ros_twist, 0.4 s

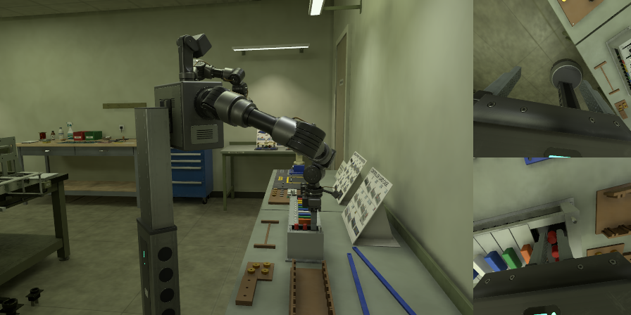R 377 -444 126, 0 0 -100, -62 -78 0, 19. L 520 361 478, 0 0 -100, 0 -100 0, 110. Base. Camera -549 -1491 605, 48 86 -15, 87 -49 -2

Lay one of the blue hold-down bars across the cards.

right_twist: {linear: {x: 0.001, y: 0.000, z: 0.015}, angular: {x: 0.00, y: 0.00, z: 0.00}}
right_gripper: {position: 0.029}
left_twist: {linear: {x: 0.000, y: 0.000, z: 0.000}, angular: {x: 0.00, y: 0.00, z: 0.00}}
left_gripper: {position: 0.110}
cmd_vel: {linear: {x: 0.000, y: 0.000}, angular: {z: 0.000}}
